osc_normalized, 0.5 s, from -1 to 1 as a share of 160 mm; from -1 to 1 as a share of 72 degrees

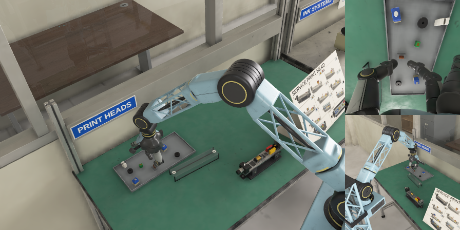R 848 65 64, 4 -2 -100, 94 -33 4, 24, tips 0 -25 176, 30 125 157, 0 23 178, -30 125 157. Base. Camera 107 789 1279, 47 -56 -68, -81 -57 -8

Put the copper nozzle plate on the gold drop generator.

[-0.002, 0.019, -0.128, 0.000, 0.000, 0.000, 0.68, 0.000, 0.000, 0.000, 0.000, 0.000, 0.000, 0.000, 0.000, 0.000, 0.000, 0.000, 0.000, 0.000, 0.000, 0.000]
